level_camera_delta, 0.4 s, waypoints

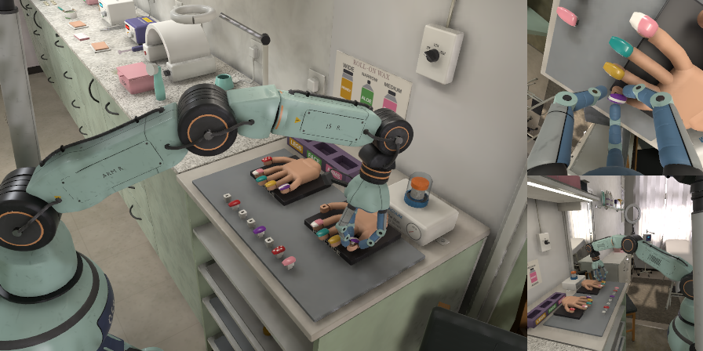R 191 666 708, -18 97 -15, 81 23 54, 27, tips 0 -22 147, 19 11 147, -19 11 147. Base. Camera 1619, 0 58 82, 100 1 0

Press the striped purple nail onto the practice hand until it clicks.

R500495500502500498501t500499500i500500499m499501500 B500500500
